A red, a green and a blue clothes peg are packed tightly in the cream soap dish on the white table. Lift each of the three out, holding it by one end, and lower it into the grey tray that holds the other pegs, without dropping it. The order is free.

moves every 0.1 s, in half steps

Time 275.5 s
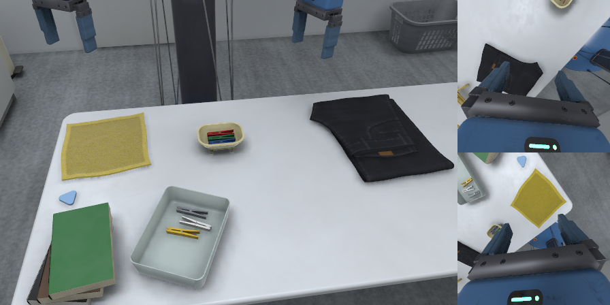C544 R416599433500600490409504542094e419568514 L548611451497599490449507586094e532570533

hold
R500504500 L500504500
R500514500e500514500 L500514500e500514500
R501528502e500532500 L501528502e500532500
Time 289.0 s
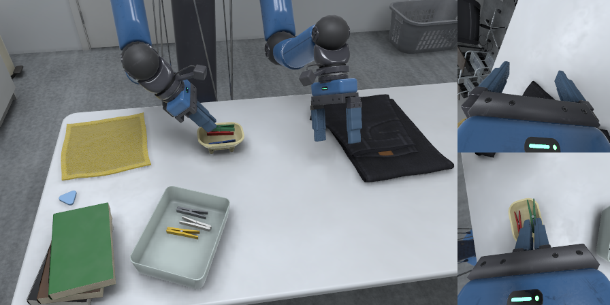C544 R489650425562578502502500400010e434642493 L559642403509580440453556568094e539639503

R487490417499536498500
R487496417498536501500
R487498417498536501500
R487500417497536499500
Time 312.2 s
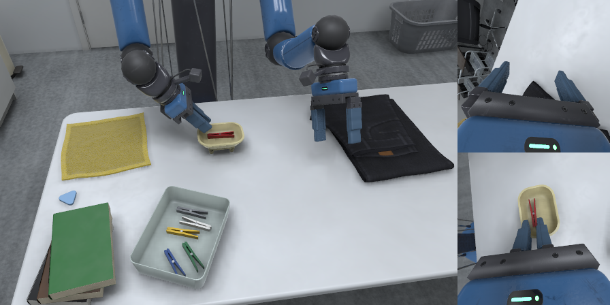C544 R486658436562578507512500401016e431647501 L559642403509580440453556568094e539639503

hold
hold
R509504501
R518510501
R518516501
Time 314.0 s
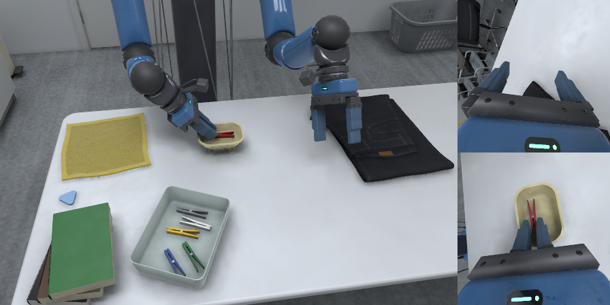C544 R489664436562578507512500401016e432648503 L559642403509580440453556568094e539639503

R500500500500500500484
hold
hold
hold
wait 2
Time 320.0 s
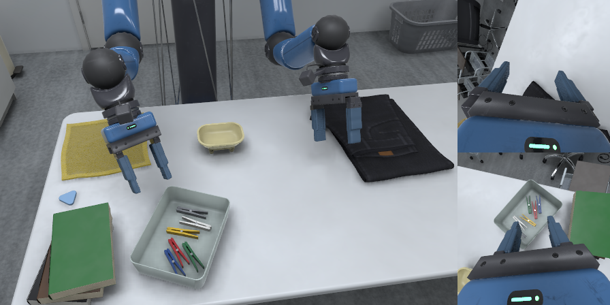C544 R462637370535577446417499445056e431625473 L559642403509580440453556568094e539639503

R487482521500500500539
R494494507
hold
hold
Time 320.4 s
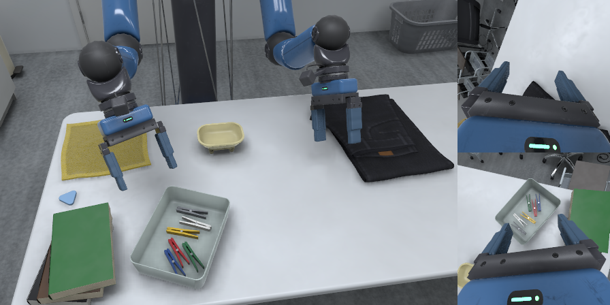C544 R460636371535577447417499445093e430626474 L559642403509580440453556568094e539639503

hold
hold
hold
hold
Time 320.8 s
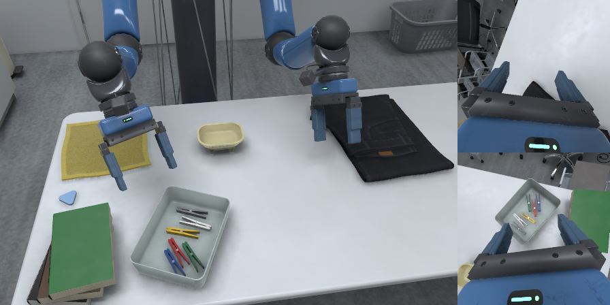C544 R460636371535577447417499445093e430626474 L559642403509580440453556568094e539639503

hold
hold
hold
hold
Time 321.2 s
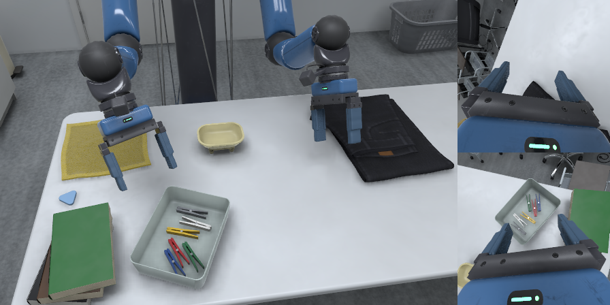C544 R460636371535577447417499445093e430626474 L559642403509580440453556568094e539639503

done
